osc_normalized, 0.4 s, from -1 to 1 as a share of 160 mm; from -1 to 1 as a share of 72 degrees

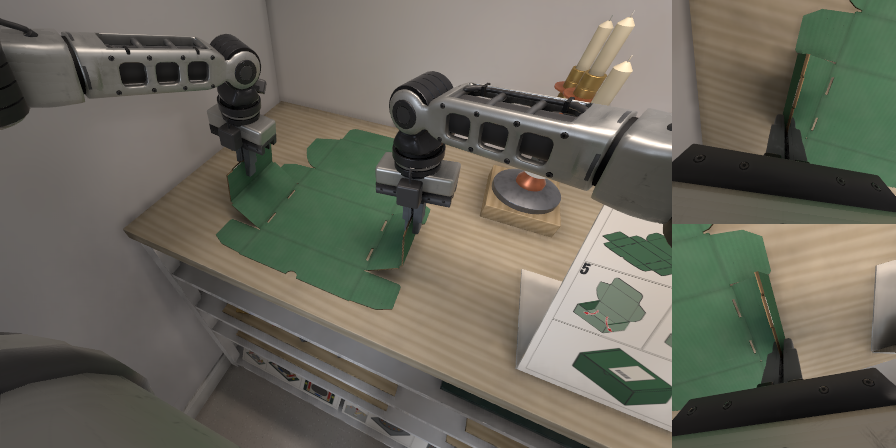R 482 54 93, 0 -14 -99, -4 -99 14, 2. L 497 398 93, 1 14 -99, -3 -99 -14, 2. Base. Head 24 48. Camera 112 32 479, 61 27 -74, 41 -91 0

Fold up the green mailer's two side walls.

[-0.242, -0.185, -0.073, 0.028, 0.001, -0.011, 0.99, -0.206, -0.072, -0.072, -0.025, 0.000, -0.012, 0.99, 0.000, 0.000, 0.000, 0.000, 0.000]
